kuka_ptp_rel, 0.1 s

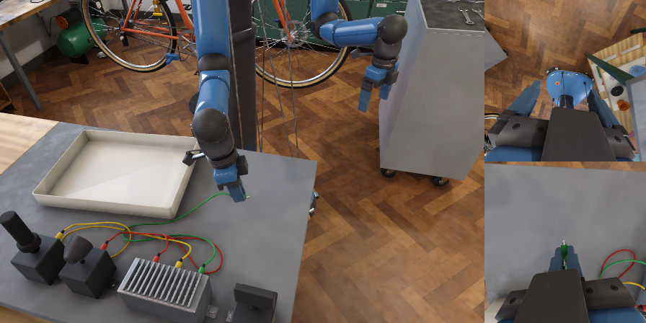R joints 36 10 93 13 -102 -84, 448 -420 935, 14 18 -97, 77 -64 0, 11. L joints -15 6 108 0 -113 15, 447 114 982, 0 0 -100, 0 -100 0, 94. Torso joints 806. Base. Camera 914 -737 1573, -59 43 -68, 61 79 -4

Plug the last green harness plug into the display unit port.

R: PTP_REL {A1 -0.71, A2 0.98, A3 -1.36, A4 -0.45, A5 2.20, A6 7.40}
R: GRIP(0.0)
